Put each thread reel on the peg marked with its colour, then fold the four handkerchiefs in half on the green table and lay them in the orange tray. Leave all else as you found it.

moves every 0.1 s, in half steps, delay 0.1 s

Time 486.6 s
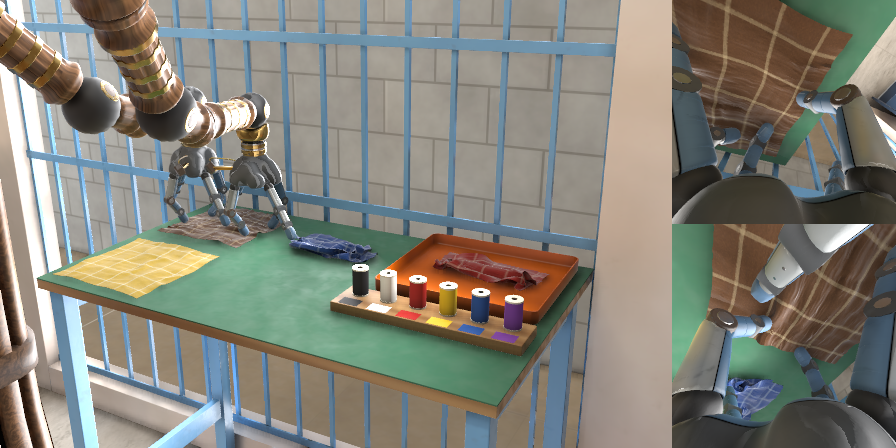C520 R450661691500600500580500560055t500463679i643500660m500537679r354500658e423571592 L410661717499600500420500440056t500538679i645500659m500462679r357500660e381573618

Rt500503499m500496499 Lt500497499i501500499m500504499r498500498
Rt500509496i499500500m500487495r503500503 Lt500491497i498500502m500512496r501500500
Rt500514494i496500503m500479491r507500506 Lt500486494i494500505m500520491r504500504
Rt500513495i493500505r508500506 Lt500487495i491500507m500519492r507500505
Rt500493504i510500491m500510505r497500497 Lt500506503i505500496m500491504r495500496
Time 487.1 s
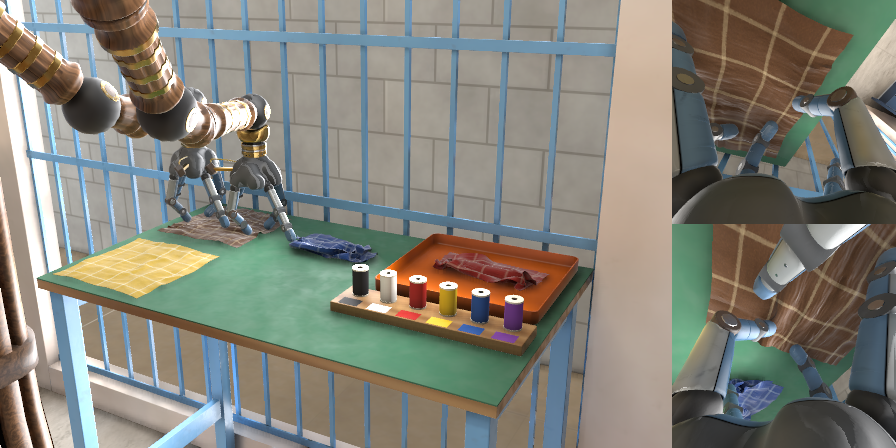C520 R451662691500600500580500560024t500476674i633500668m500519671r361500664e423571592 L410662718499600500420499440024t500524674i635500667m500481671r364500665e381573618

Rt500489505 Li510500491r491500493
hold
Rt500493503 Lt500507503i505500496
Rt500494502m500506502 Lt500506502i505500496m500495501
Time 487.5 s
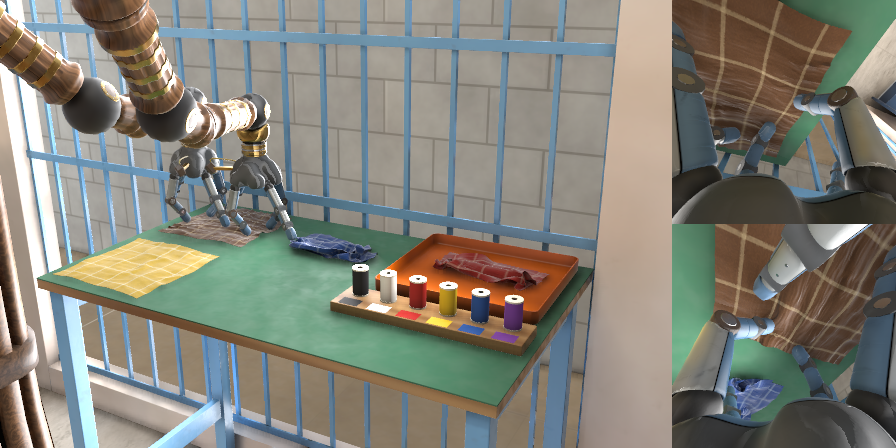C520 R450661691500600500580500560045t500467678i644500660m500532678r355500658e423571591 L410662717499600500420499440046t500533678i643500660m500467678r355500658e381573618

R499502498t500494502m500506502 Lt500506502m500496502
Rt500494502m500506502 Lt500506502i501500499m500496502
R499498498m500507502 L499498498t500506502i501500499m500496502
Rt500495502 Lt500506502m500495502
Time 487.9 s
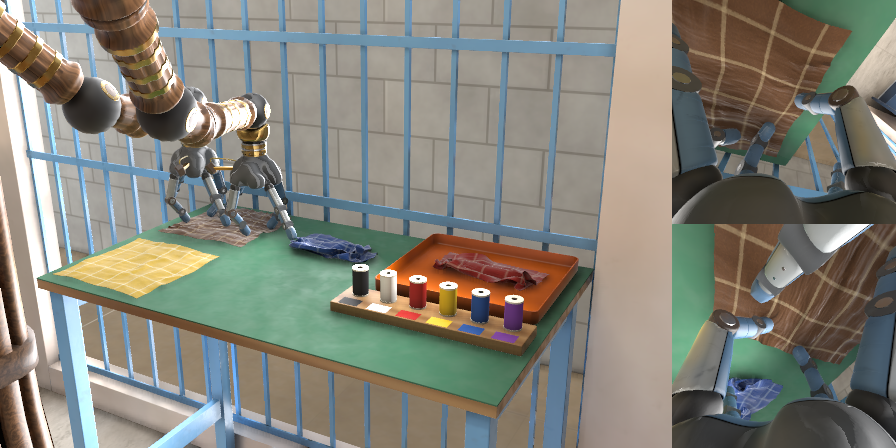C520 R451661691500600500580500560052t500464679i644500659m500535678r354500658e423571592 L410661717499600500420499440051t500536679i644500659m500466678r354500657e381573618

Rt500496502 Li502500498
hold
Rt500497501 Lt500503501m500496501
Rt500501500i502500498m500500501 Lt500500501i502500498m500499501
R498502494t500504499m500496499 L497502497t500496499m500505499r501500501
R498504494t500512495i499500501m500485494r505500504 L495504495t500489496i499500501m500516494r505500505
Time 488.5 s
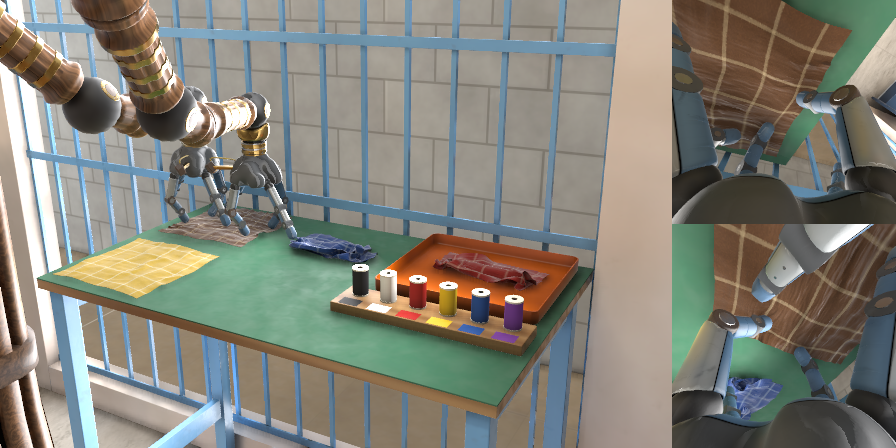C520 R451661691500600501580499560053t500464679i643500660m500537679r354500658e423571591 L410661718499600500420499440053t500537679i644500660m500464679r354500658e381573618

Rt500520491i496500503m500472487r508500506 Lt500480491i496500503m500528486r508500506
Rt500522488i493500505m500468482r508500506 Lt500477489i493500506m500531483r508500506
R499498498t500514493i492500506m500480489r508500506 Lt500487494i492500506m500518491r508500506
Rt500486508i508500493m500518511r493500495 Lt500513508i507500494m500481512r492500494
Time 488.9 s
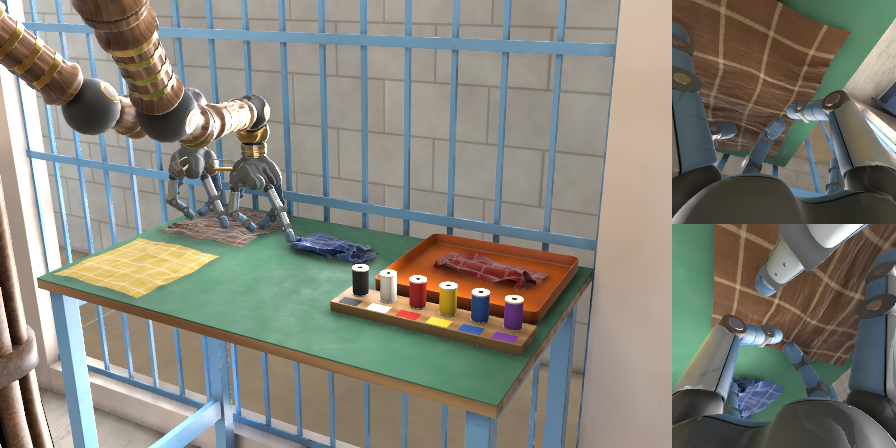C520 R450662691500600500580500560000t500488668i632500669m500505663r363500664e423572591 L409662717499600500420499440000t500514669i637500665m500495664r363500665e381573618

Rt500483510i514500489m500522514r492500494 Lt500516510i509500493m500475515
Rt500488508m500519512r492500494 L499498496t500510507m500481511
Ri510500492 Lt500503502i503500497
Rt500486505i504500496m500502501 Lt500502501m500497502
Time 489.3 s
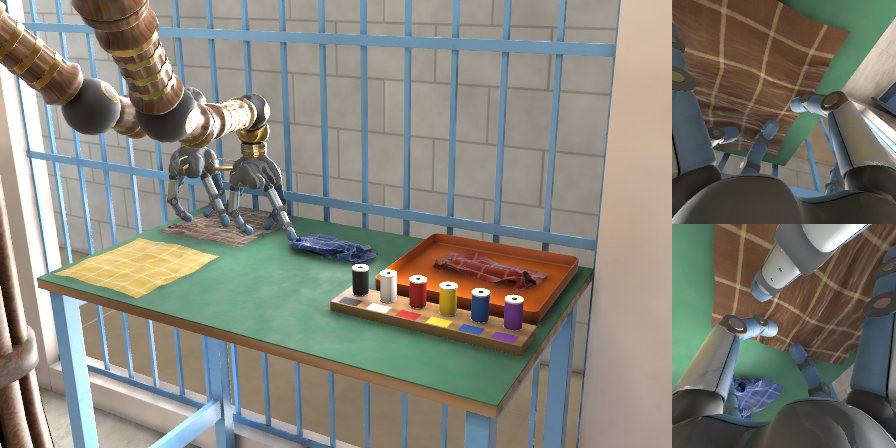C520 R450661691500600500580500560032t500475678i644500659m500526678r354500658e423571591 L409662717499600500420500440031t500525678i645500658m500474678r354500658e381573618

Rt500475501i499500501m500475497r503500503 Lt500503500
Rt500482497i492500506m500450486r507500506 Lt500503500m500496502
Rt500499501i501500499m500492504r500500499
Rt500510501m500519501r497500497 Lt500502501m500498501
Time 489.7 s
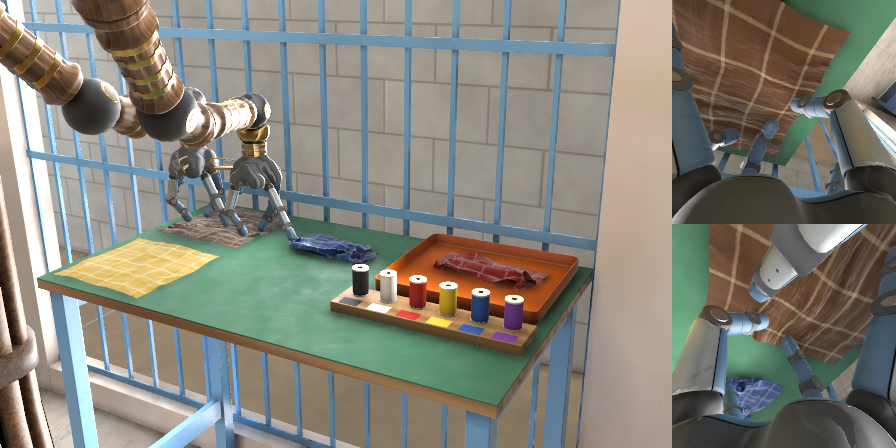C520 R450662691500600500580500560019t500458677i641500662m500496675r359500662e423571592 L409662717500600500420500440033t500527677i646500658m500475678r354500658e381573618

R501500498500500500500t500508502 Lt500496499i498500502m500507497r501500501
Rt500510500 L499502498500500500500t500488494i493500506m500518490r505500504
Rt500503498m500495499 Lt500482490i492500506m500527484r509500507
Rt500508496i496500504m500481495r504500504 Lt500487493i492500506m500518489r508500506
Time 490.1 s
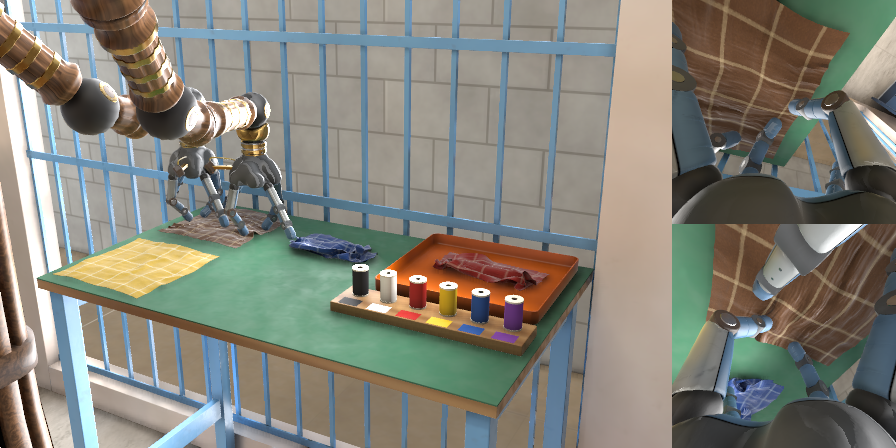C520 R450661691499600500580501560036t500467679i646500657m500522678r354500657e423571592 L409662717500600500420500440005t500516672i640500662m500491669r360500662e380573618

Rt500511494i493500506m500474489r507500506 Lt500511507i506500495m500484510r494500495
Ri493500506r507500506 Lt500514509m500478513
Rt500503499i492500506m500494497r508500506
R499498496t500497502i492500506m500504504r508500506 Lt500506503r498500498
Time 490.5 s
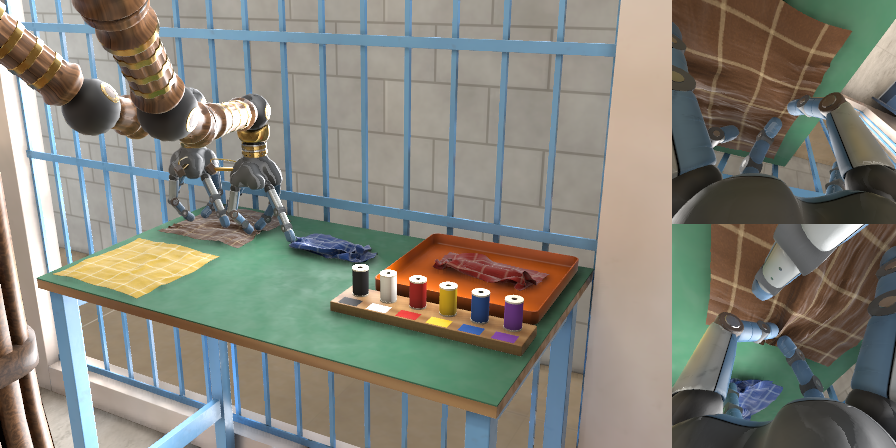C520 R450662691500600500580500560002t500476674i638500664m500498669r361500664e423571592 L409662717500600500420500440025t500523677i645500658m500478677r354500658e381573618

Rt500494503i492500506m500509506r508500506 Lm500495502
Ri492500505m500508505r508500505 Lt500504501
Rt500496502i496500502m500505504r504500503 Lm500495502
Ri499500500r501500500 L499498498t500503500
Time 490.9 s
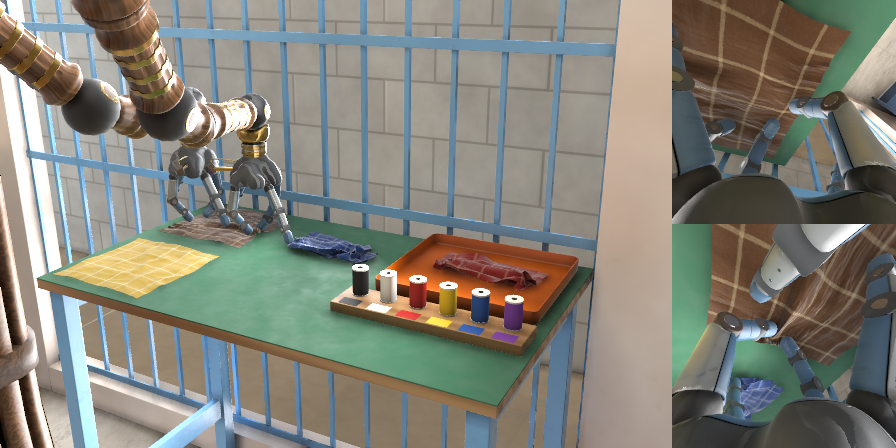C520 R450662691500600500580500560015t500472676i629500670m500507676r370500670e423571592 L409662717500600500420500440028t500524677i646500658m500477678r354500657e381573618

R499498496i502500498r499500499
Ri503500498r498500498 Lt500501500m501495502
Rt500499501i503500498r497500498 Lt500500501
Ri503500498
Rt500498501i503500498r498500498 Lm500496502
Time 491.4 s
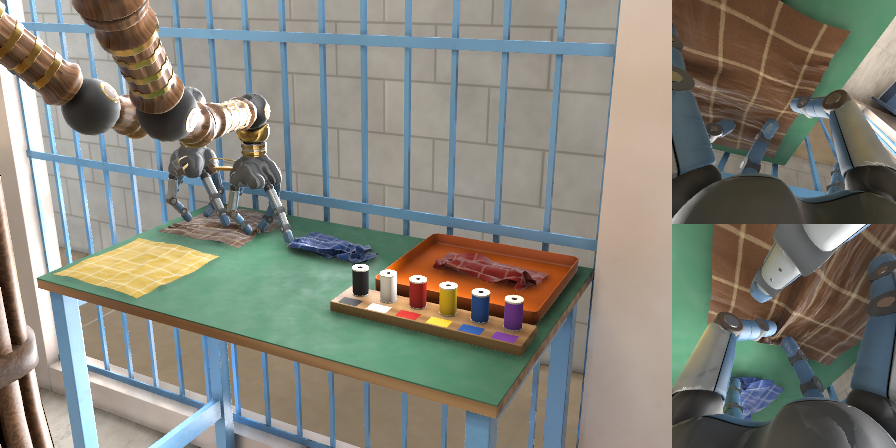C520 R450662691500600500580500560016t500472677i633500667m501507677r367500668e423571592 L409661717500600500420500440032t500526678i646500658m500474678r354500657e381573618

Ri503500498r497500498
Rt500501500i504500497m499496498r495500497 L499498498t500501501m500495502
Rt500509497i501500500m499485491r499500500 L499490498
Rt500517491i495500503m500475481r506500504 L501484498t500502501m500494502
Rt500519489i492500505m500474479r507500505 L501480496t500501500m500499500
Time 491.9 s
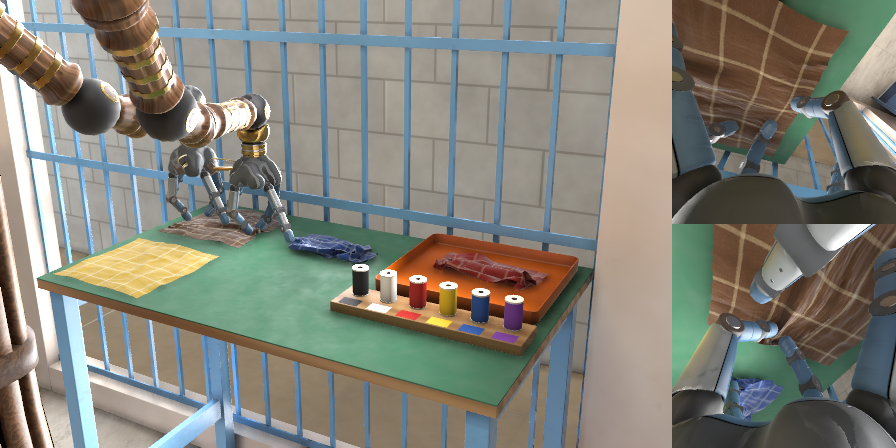C520 R450662691500600500580500560000t500478674i635500667m500497671r365500667e423571592 L409660717500600500420500440038t500527679i646500658m500470680r354500657e381573618

Ri492500505m500480484r508500505 L499482496t500503500m500499499
R499496498t500515492i492500505r508500505 L499490496t500508500m500495499
Ri492500505r508500504 Lt500509500m500493499
Ri491500505r507500504
